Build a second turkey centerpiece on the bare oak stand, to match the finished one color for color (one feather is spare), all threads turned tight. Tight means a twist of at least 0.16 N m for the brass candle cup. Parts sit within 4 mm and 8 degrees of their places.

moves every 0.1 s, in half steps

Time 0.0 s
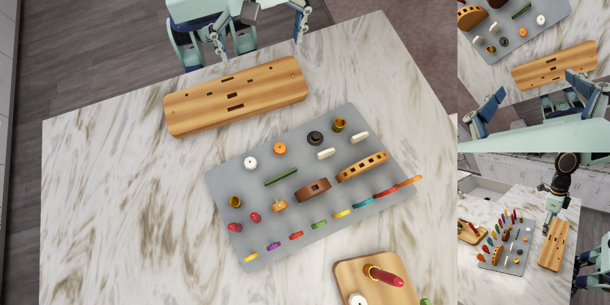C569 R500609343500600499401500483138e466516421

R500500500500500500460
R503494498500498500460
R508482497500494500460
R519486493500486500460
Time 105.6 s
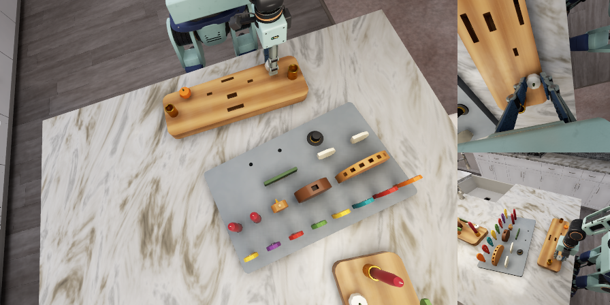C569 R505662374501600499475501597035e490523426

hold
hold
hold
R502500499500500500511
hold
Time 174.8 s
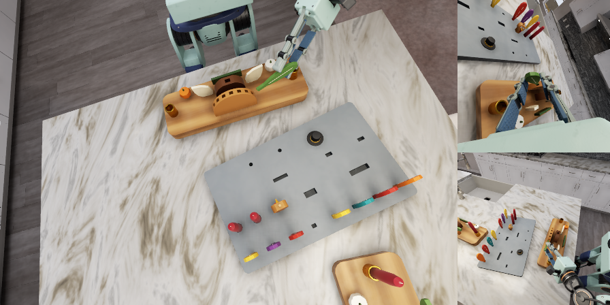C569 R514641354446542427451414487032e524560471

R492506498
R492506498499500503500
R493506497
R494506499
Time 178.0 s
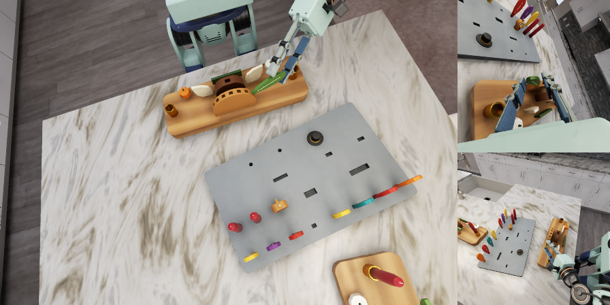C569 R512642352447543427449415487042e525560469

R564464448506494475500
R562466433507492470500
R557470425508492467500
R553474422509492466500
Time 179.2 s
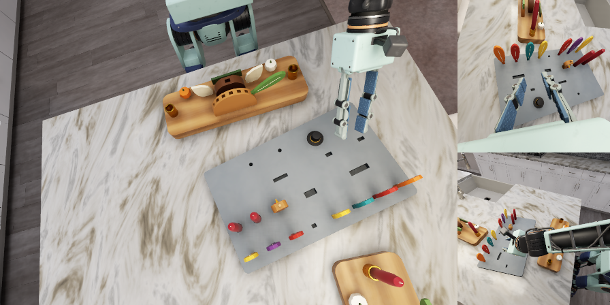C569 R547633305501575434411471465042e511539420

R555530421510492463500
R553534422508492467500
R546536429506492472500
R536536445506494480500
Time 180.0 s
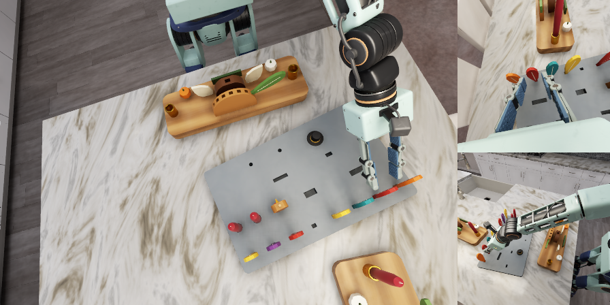C569 R561643283526576441409499459042e503549390

hold
hold
hold
R500502500
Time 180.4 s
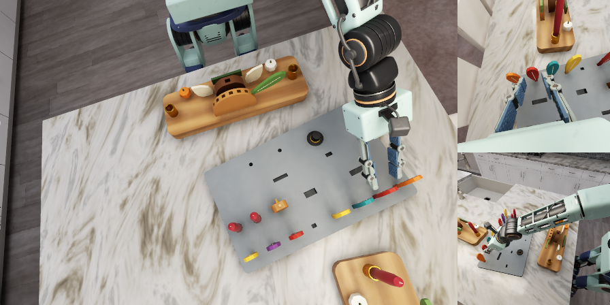C569 R561644283527576441409500458042e503549390

R504508495502500499500
R507516489
R510526482
R511532479
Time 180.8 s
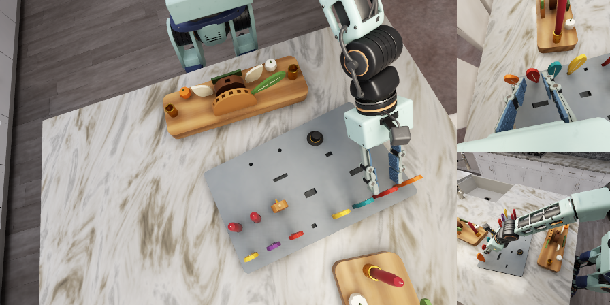C569 R563648280527577442409500458042e503552388

R509526480499498498500
R506518487
R501508494
hold
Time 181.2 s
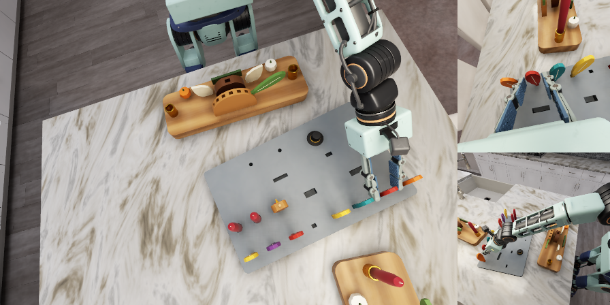C569 R564651278528576442409501458042e504557385

hold
R500500500500500500488
hold
hold
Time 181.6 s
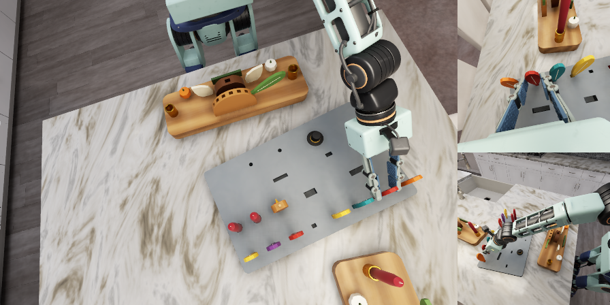C569 R564651278528576442409501458033e504557385

hold
R500500500500500500494
hold
hold
hold
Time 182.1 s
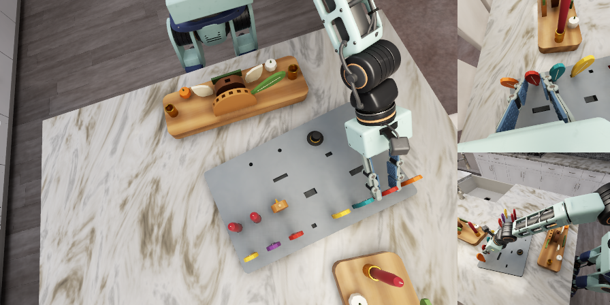C569 R564651278528576442409501458033e504557385

Re491498494
Re484498486
Re481498484
Re479498485
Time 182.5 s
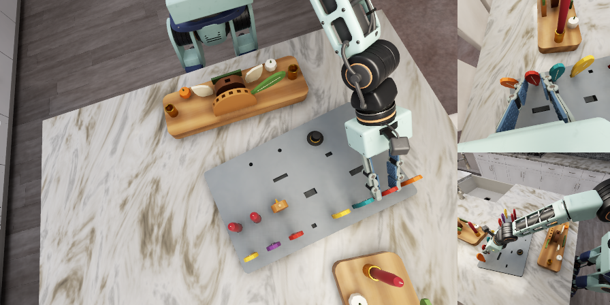C569 R564651278528576441409500458033e502556383

Re478498483
Re478498483
R500494500
R500488500
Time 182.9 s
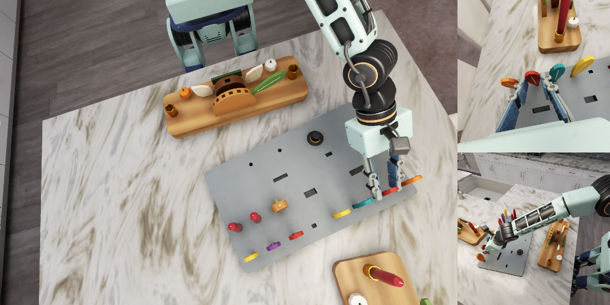C569 R564650278528576442409501458033e498556380

R500478500
R500470500
R491462512499502503500
R477456528497502507500
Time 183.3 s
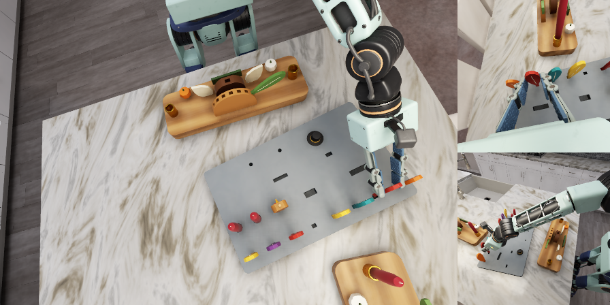C569 R563643279526576441409499458033e496552382

R463456551494504513500e499442555
R451462568495506519500e506438574
R441468579495506522500e513438589
R440472585493506523500e513446593
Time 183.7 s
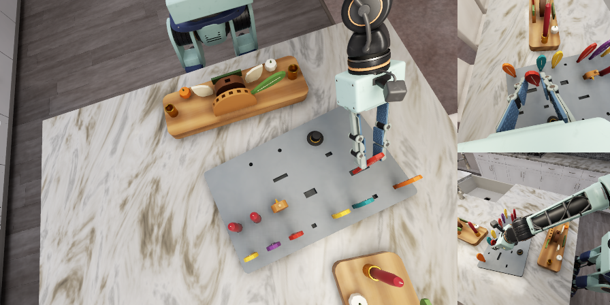C569 R552635294515576437409486461033e497539397

R438476586493508523500e510454592
R438480586493508523500e505462588
R437482584491508524500
R437484584491506524500
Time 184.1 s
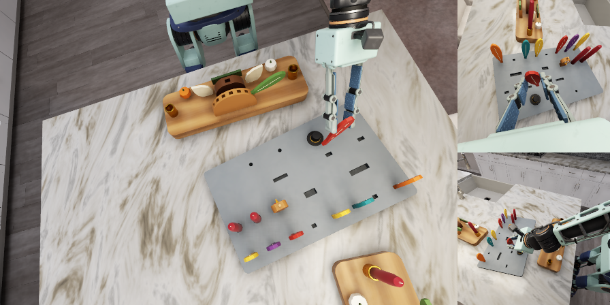C569 R539631313501573432411469466033e498530417

R438484586494506525500
R437484584493508523500
R435484585491508524500
R433486586491508524500
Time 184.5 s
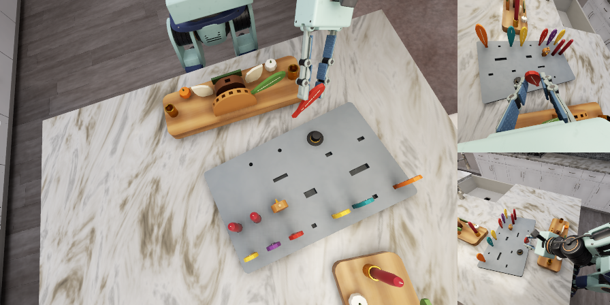C569 R525628331486568428416454472033e493523431

R432488584493508523500
R432492580493508523500
R436498571494508520500
R438504560494506518500
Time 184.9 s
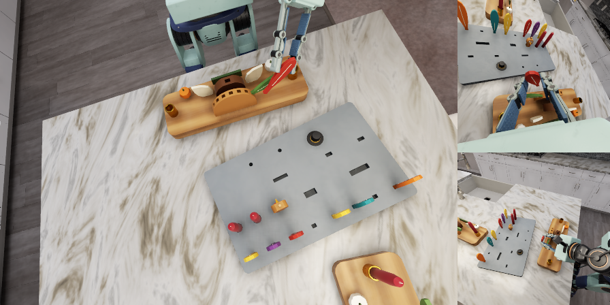C569 R511627348474562426422441478033e486519439

R450510541497504514500
R466514521498504508500
R483512506
R494506501
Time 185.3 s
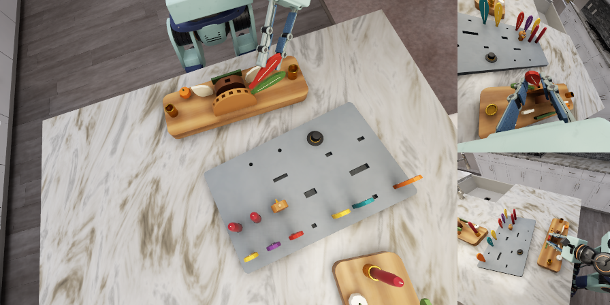C569 R505629352469559425425436481033e485519440

hold
hold
hold
R498502501
R496504500
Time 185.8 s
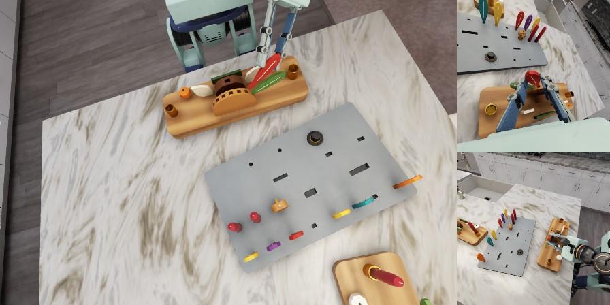C569 R504630352469559426425437480033e485519440

R493508500500502500500
R492508498
R494508499
R494506499
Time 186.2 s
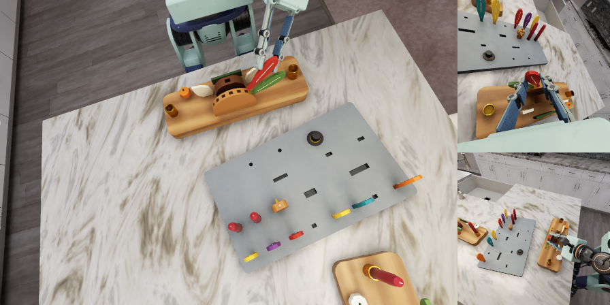C569 R503631352468559426425437481033e487520440

R494506499
R493508497
R492510498
R493508500
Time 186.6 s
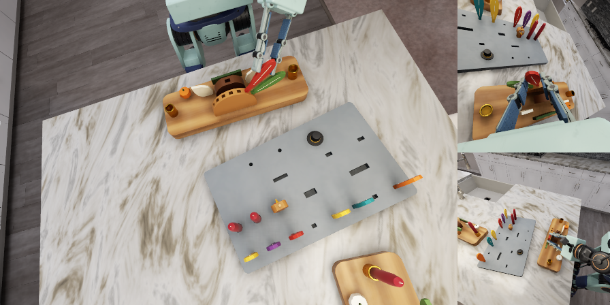C569 R502633351469559426425437481033e488520440

R493508500
R493508497
R493508497
R494508499501500502500
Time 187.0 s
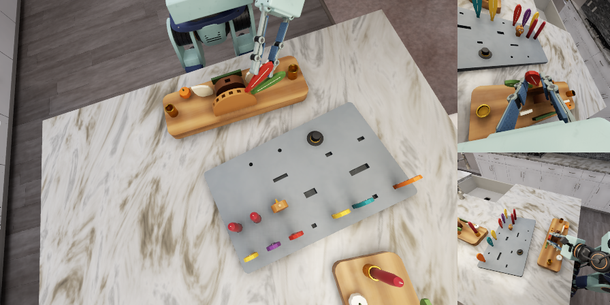C569 R500635351469559426425437481033e489521440

R493508500
R493508500
R494506499
hold
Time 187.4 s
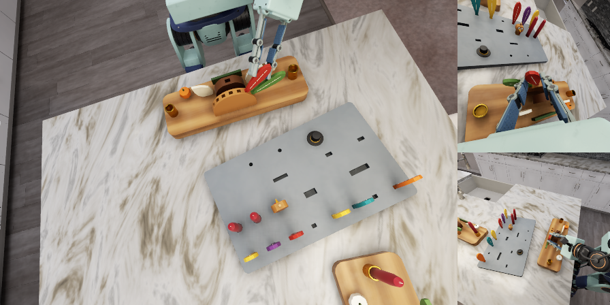C569 R499636351468559426425436481033e490521440

hold
hold
R497502499
R497504499
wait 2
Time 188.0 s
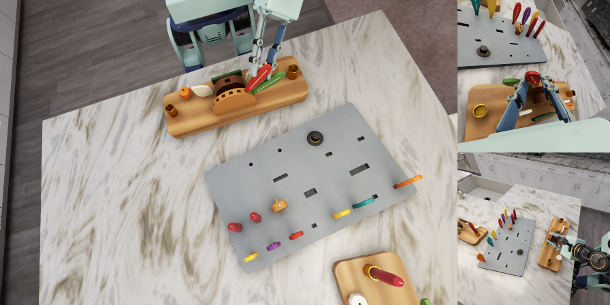C569 R499636351468559426425436481033e490522440

R499500498
hold
hold
hold
R500500500
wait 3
R500500500500500500510
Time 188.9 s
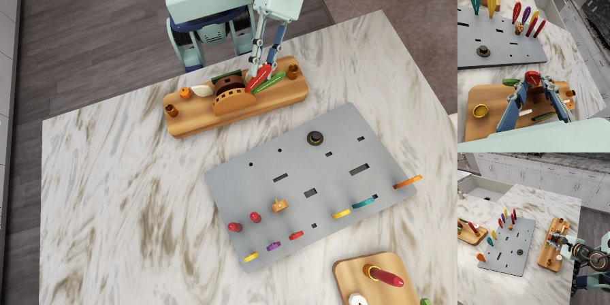C569 R499636351468559426425436481033e490521440

R500500500500500500506
hold
hold
hold
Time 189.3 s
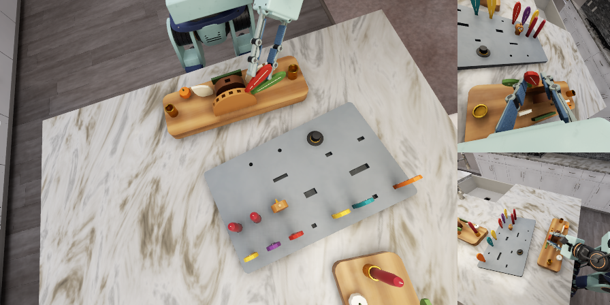C569 R499636351468559426425436481039e490521440

Re495498492
Re490496480
Re487494475
Re487496475
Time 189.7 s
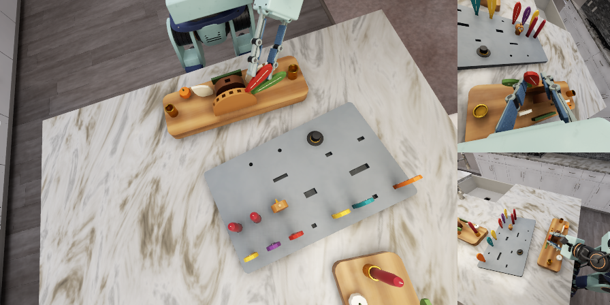C569 R499636351468559426425436481039e488521436

Re488496477
R501496506
R504490518
R515472531502500499500
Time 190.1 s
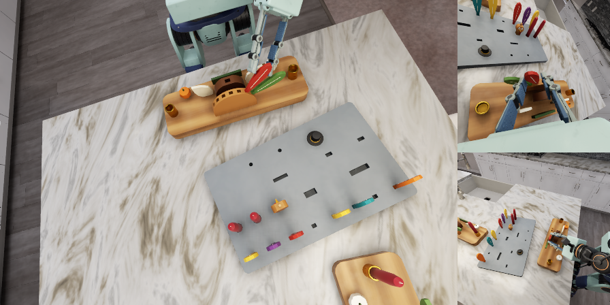C569 R500634354468559426425436481039e485519434

R526452538502500496500
R533442512506500494500
R539438471510498489504
R539452431512498485500
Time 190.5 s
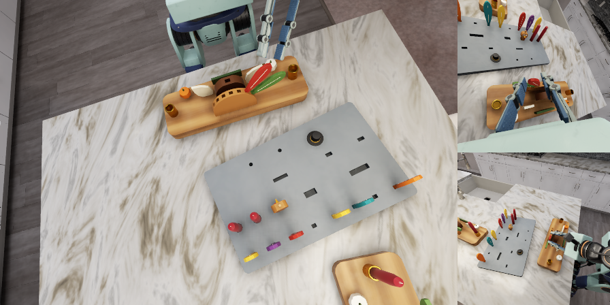C569 R508622353473565429422443477041e474515436

R536474410513498483500
R534494403513498483500
R534504403514496482500
R533508402514496482500
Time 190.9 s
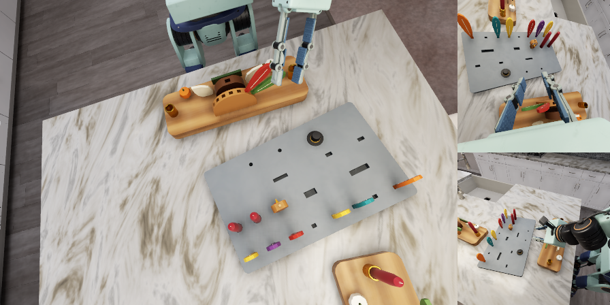C569 R515620332483575437415456470043e476517429

R533512402512496481500
R535518401512496481500
R534520403512496481500
R534520403512496481500
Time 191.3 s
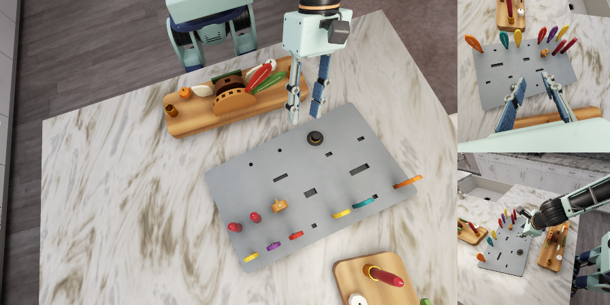C569 R522624311495583444411470465043e483522416

R533522404514496482500
R533526404514496482500
R534528403512496481500
R534530406512498481500
